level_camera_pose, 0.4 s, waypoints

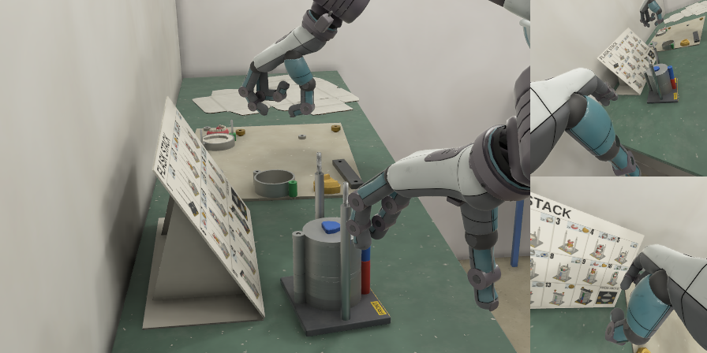R 11 373 1275, 0 100 -1, -92 0 40, 23, tips 24 28 133, 25 88 135, 9 54 93. L 154 358 669, -4 97 23, 69 19 -70, 119, tips 22 14 152, 30 -130 154, 6 -130 154. Base. Camera 620, -1 36 93, 100 4 0
R503593569500600499408500540023t500500500i500500500m500500500 L539589417496597523569519430119t500500500i500500500m500500500 B500500500

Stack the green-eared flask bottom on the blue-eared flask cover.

R492601605500600499403500524023t499500500 L539590417496597523569519430119
